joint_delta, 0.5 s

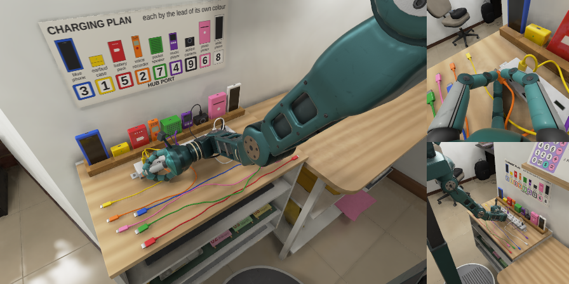R joints 4 22 37 87 -92 16, 512 191 40, 45 75 -49, 51 -66 -55, 10, tips 0 -9 149, 13 7 152, -14 8 152. Torso joints 767. Base. Camera 10 283 592, 61 -42 -67, -55 -83 1

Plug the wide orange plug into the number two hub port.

R500525444498502470490t500500500i492495496m509495496 B500500500
